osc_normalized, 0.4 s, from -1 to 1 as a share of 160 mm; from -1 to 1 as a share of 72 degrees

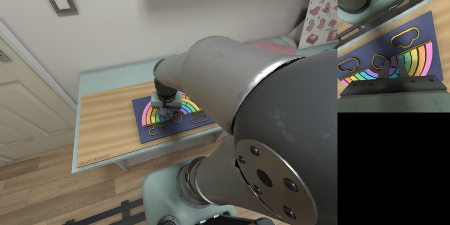R 311 41 850, 0 0 -100, 34 94 0, 23. Base. Head -17 55. Camera 1 129 1332, 55 -17 -82, -30 -96 0

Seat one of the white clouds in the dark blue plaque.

[0.051, -0.056, 0.136, 0.001, 0.000, -0.027, -0.02, 0.000, 0.000, 0.000, 0.000, 0.000]
